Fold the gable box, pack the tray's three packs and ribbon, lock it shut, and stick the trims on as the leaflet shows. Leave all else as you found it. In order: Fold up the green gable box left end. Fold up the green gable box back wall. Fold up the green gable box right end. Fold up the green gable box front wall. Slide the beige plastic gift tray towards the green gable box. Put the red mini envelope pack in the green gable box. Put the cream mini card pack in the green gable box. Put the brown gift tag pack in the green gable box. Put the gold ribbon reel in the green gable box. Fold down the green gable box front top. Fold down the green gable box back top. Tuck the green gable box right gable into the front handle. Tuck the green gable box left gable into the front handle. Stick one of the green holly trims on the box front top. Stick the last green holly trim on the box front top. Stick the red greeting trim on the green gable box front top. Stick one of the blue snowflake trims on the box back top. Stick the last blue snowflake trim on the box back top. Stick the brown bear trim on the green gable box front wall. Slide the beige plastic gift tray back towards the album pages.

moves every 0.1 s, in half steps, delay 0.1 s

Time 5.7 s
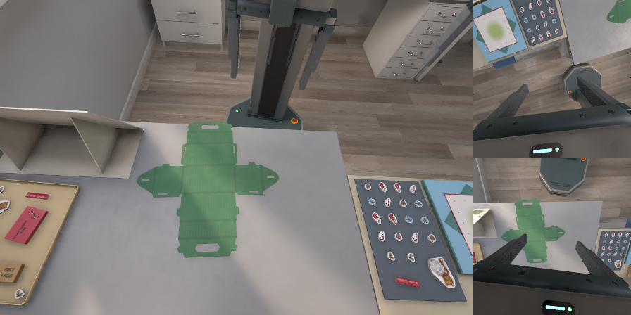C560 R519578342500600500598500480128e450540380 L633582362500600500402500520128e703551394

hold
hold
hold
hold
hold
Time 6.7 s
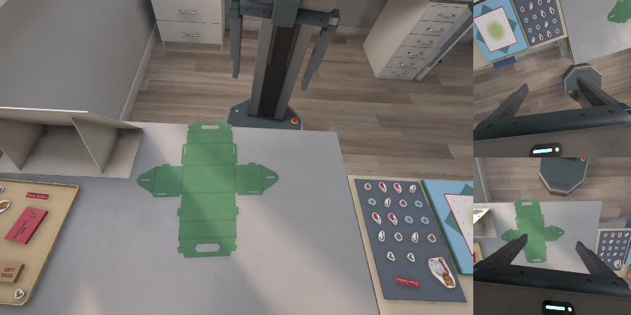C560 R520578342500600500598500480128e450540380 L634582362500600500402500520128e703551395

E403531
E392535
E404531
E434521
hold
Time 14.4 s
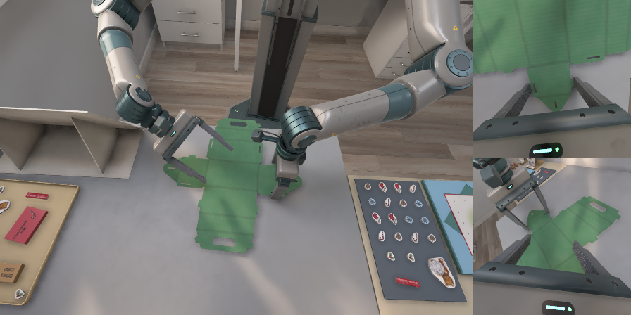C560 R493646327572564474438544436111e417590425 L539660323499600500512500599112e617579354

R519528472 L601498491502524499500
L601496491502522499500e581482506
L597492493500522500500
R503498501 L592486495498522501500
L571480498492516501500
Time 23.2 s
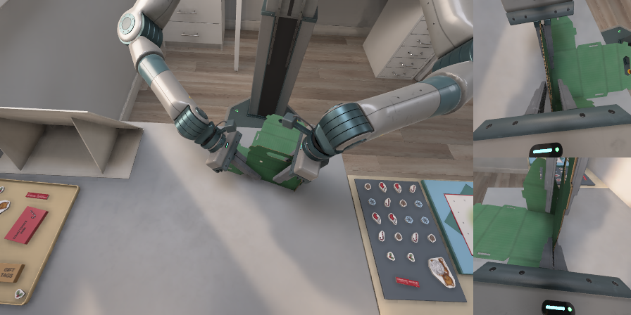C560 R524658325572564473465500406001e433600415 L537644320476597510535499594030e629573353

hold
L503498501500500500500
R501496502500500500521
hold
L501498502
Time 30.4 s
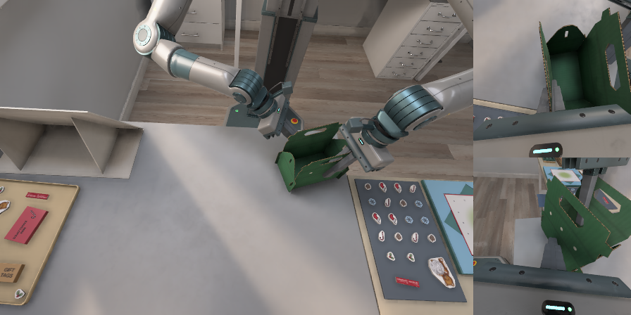C560 R560645346572565475467500406000e443606413 L571643321473596493473500596001e664573365

R454488531500502500500 L500504504500498496523
R415482535511510504500e431472532
R386476529524518509514 L500500504
R364470508538530516507 L503472503e499482492
R356468490546538521509 L513446505e510466493
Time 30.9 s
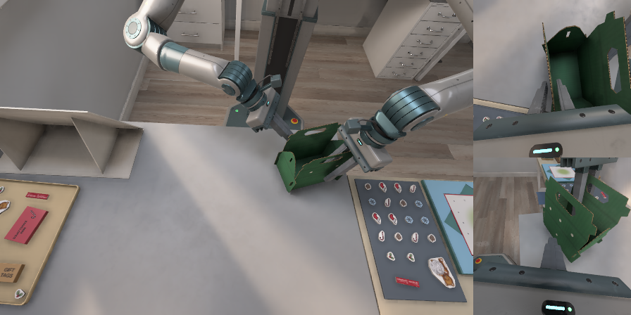C560 R549643350570567474463504407000e434603418 L570644321474596493473500596024e663573365

R352466470550544526500 L525412509499502498500
R353468457551548528504 L539392514500502500500
R355470441548552530500 L558388523498502505500
R354472430544554531505 L581400532498502510525
R357474420540556533500 L599420547497502514500
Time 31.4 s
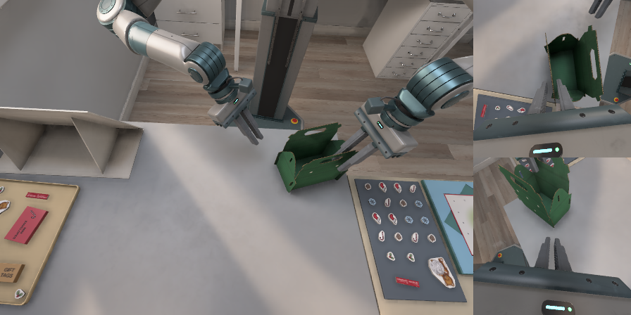C560 R519637344550584482435523428012e424588415 L576628323474596492473500596024e670564365

R360474417539558535505 L606434559496502517540
R361474414535560535500 L603446573496500517529
R361474414531560537504 L596454581496500517536
R359472415527560536500 L579466577497500514500
R365472419523558538504 L561474565498500512514
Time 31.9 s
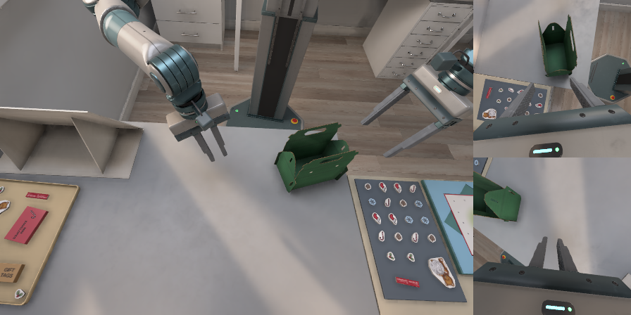C560 R490633327524597492408520467026e427574404 L597614334464593489473501596106e694556384

R382476429517552534500 L536484543
R408482444512540528500
R442488466505526517500
hold
hold
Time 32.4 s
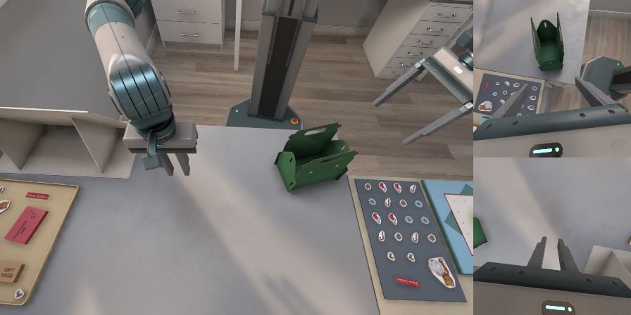C560 R468629313502600500400502502030e435564393 L605611343459591489473500596120e704552396

R496496502499500503503
hold
hold
hold
hold
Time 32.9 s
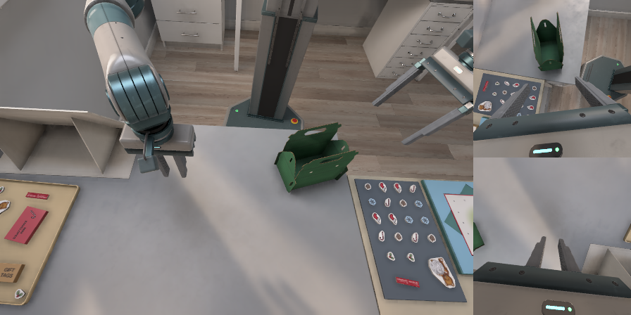C560 R467628313500600500400500503033e435564392 L605611343459591489473500596120e704552396

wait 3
R497498503 L497498503
R494500502
hold
L497498503
hold
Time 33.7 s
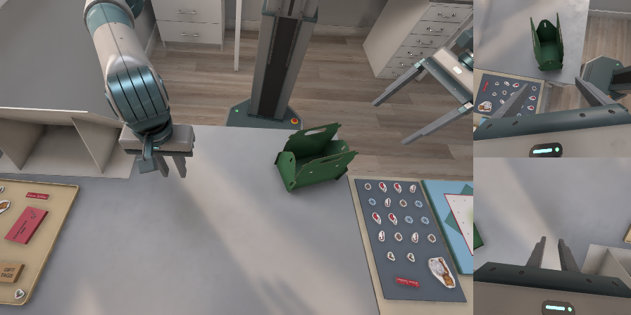C560 R466628313500600500400500503033e435564392 L605611343459591489473500596120e704552396

hold
R497498503
R496498506500502500500 L496498502500502500500 B500499501
R494498507 L496498500 B500499503
R491498510 L493498499 B501498505
R488498514500502500500 L491498499500502500500 B501498506
R487498514500504500500 L488498498500504500500 B502497507
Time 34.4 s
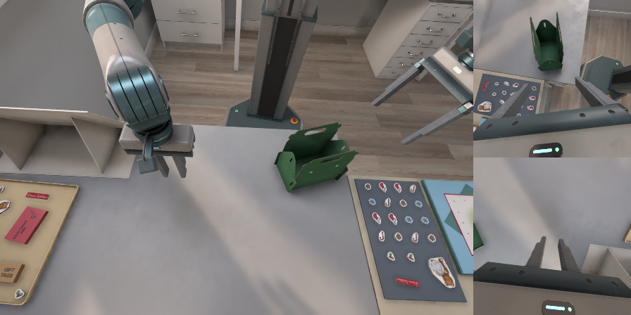C560 R466628313500600500400500503033e435564392 L605611343459591489473500596120e704552397

R484498518500506500500 L486498497 B502496509
R482498520 L485498495500506500500 B502495511
R477498524500506500500 L483498496500506500500 B502495512
R474498527500506500500 L481496497498506501500 B502495513
R472498528500508500500 L481496495498506501500 B502494514
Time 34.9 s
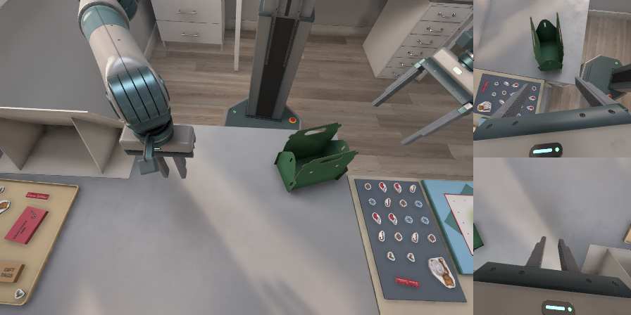C560 R467628312499600500400499503033e432564390 L605611343459591489474500596120e702553398

R471500530500508500500 L480498492500508500500 B502493516
R467498533500508500500 L476498492500508500500e481502471 B503493517
R466498535499508498500 L474498492500510500500 B504493518
R463498535500510500500 L473498490500510500500 B504492519
R464498537500510500500 L474498490500510500500 B503491520
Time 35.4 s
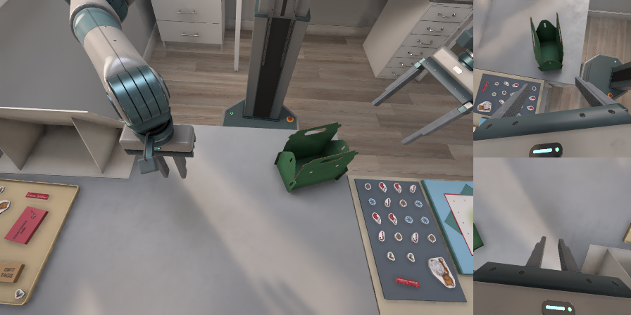C560 R467628312500600500400500503033e425565387 L605611343459590489474500596120e700554402

R462498541502510499500 L470498490500510500500 B503491522
R458498543502510499500 L468496490498510499500 B504491522
R458498545502512499500 L468498490498510501500 B504491523
R458500544500512500500 L468500488500512500500 B504490524
R455500546500512500500 L468500487500512500500 B504490525
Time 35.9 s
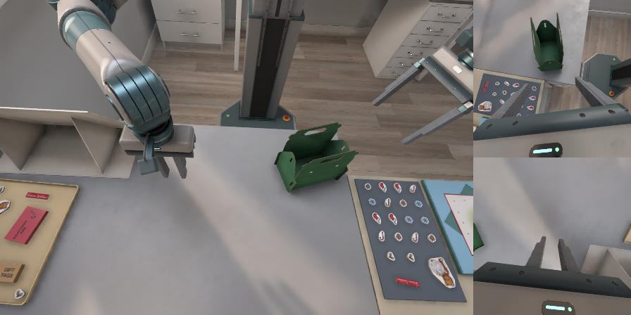C560 R467628312500600500400500503033e419565383 L605611343459590488473500596120e697556406

R455498549500512500500 L467498489500512500500 B505490525
R453498548500512500500 L465498487500512500500 B505490525
R452498549500512500500 L465498486500512500500 B505489526
R451498549500514500500 L465498485500514500500 B504489526
R451498550502514500500 L466498487500514498500 B505489526
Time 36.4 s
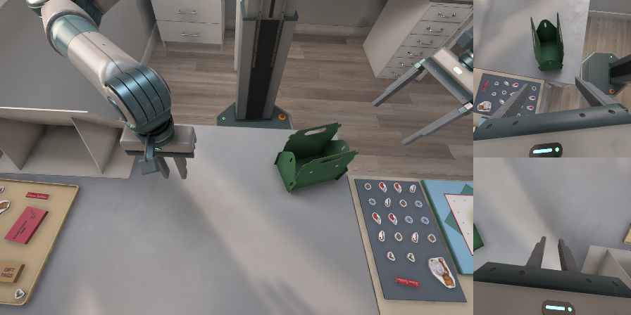C560 R467628312499600499400499502033e414565379 L605611343459590489473499596120e694557409

R452498550502514500500 L464498488498514500500 B505489526
R453498549502512500500 L464498488498512500500 B505489526
R454500550500512500500 L465498485500512500500 B504490526
R453498551500512500500 L465496486500512500500 B504490526
R455498550500514500500 L465498488500512500500 B505489526
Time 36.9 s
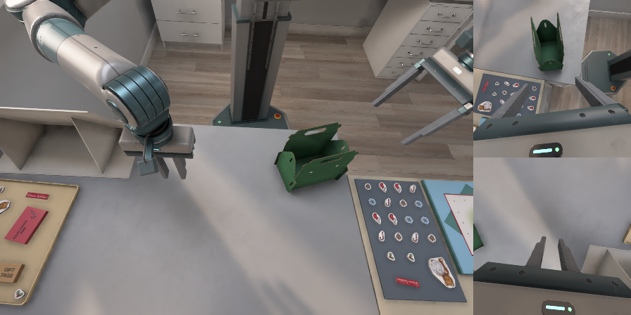C560 R467629312500600500400500503033e408564373 L605611343459591489473500596120e690559413

R454496550500514500500 L468498489500512500500 B505489526
R453498547502512500500 L466500486500512500500 B505490525
R454498546502512500500 L466498486500512500500 B504490525
R457496545500512500500 L468498489498512500500 B504490524
R460498546500512500500 L470498489498512500500 B504490523
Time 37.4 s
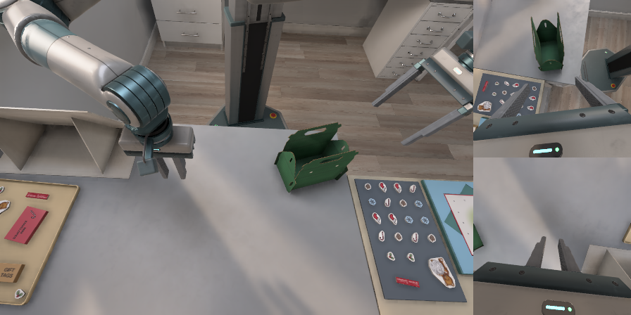C560 R467628312499600500400499503033e402562367 L605611342459591489473499596120e686560416

R459498544500512500500 L471498490498512500500 B504491522
R461498541500510500500 L473498490500510500500 B504491522
R462498539500510500500 L473498490500510500500 B503492521
R466498539500510500500 L475498489500510500500 B503492520
R467498538500510500500 L475498491500510500500e483496470 B503492518
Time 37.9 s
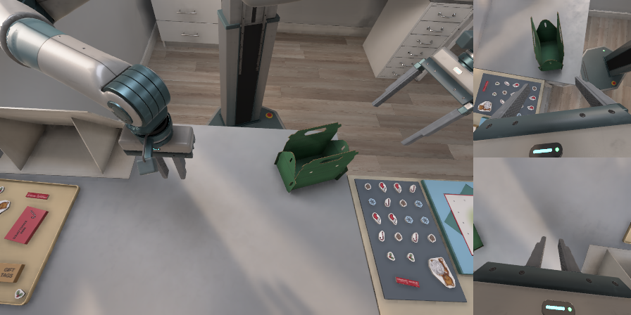C560 R467629312500600500400500503033e398559362 L605611343459591489473500596120e682561419

R469498536502508500500 L479498493500508500500 B503492517
R469498532502508500500 L479498493500508500500 B503493516
R473498528500508498500 L481500495500508500500 B503494515
R475496526500508500500 L483498495 B503495514
R479498525500506500500 L485498495500506500500 B502495512
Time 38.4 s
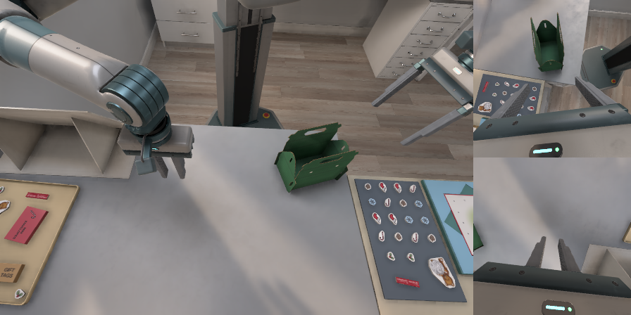C560 R466629312500600500400500504033e395555358 L604611342459591489474500596120e679561420

R481496523500504500500 L487498495500506500500 B502496511
R484498521500504500500 L488498498 B501496509
R484498517500504500500 L490498498498504500500 B501497508
R488498516 L492498498 B501497506
R491498512500502500500 L494498499 B501498505
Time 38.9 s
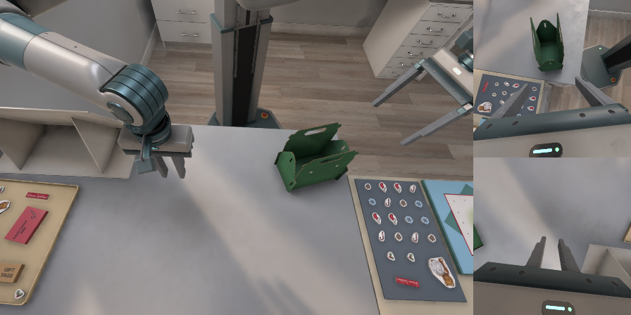C560 R466629312500600500400500504033e393553356 L604611342459591489474500596120e677561421

R494498509500502500500 L496498499500502500500 B501499503
hold
hold
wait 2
E490499
E468497
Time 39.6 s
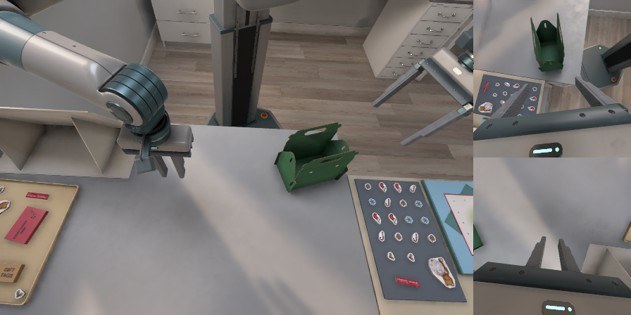C560 R466629313500600500400500504033e393552356 L604611342459591489474500597120e677561421

E442494
E428492
E438493
hold
hold
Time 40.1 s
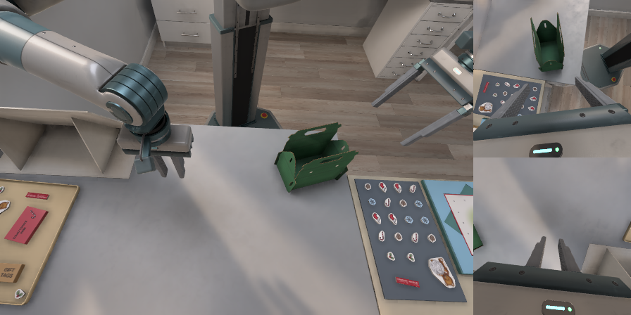C560 R466629313500600500400500504033e393552356 L604611342459591489474500597120e677561421

hold
hold
hold
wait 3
Re503490494
hold
